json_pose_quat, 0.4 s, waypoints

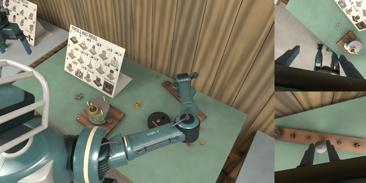R 534 -551 60, 30 -17 -94, -49 -87 0, 33. L 438 208 415, -1 0 -100, 0 -100 0, 110. Base. Camera -223 -403 990, 64 9 -77, 11 -99 -3
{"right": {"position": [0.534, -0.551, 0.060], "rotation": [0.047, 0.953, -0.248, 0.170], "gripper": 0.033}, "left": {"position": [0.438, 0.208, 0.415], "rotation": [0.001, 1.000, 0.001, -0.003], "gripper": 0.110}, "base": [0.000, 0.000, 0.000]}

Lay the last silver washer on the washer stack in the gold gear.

{"right": {"position": [0.483, -0.410, 0.127], "rotation": [0.047, 0.953, -0.248, 0.168], "gripper": 0.023}}
